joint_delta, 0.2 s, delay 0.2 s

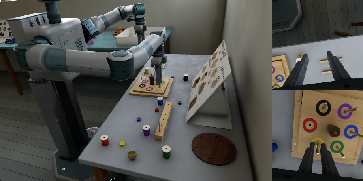R joints 85 1 -86 86 -96 93 -96, 567 120 59, 0 0 -100, 0 100 0, 18. L joints 122 85 -108 135 -78 98 -129, 375 427 162, 0 0 -100, 0 100 0, 52. Torso joints 625. Base. Camera 810 -837 583, -33 80 -50, 94 33 -10

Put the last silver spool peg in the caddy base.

R552508537505550542499500 B500500500
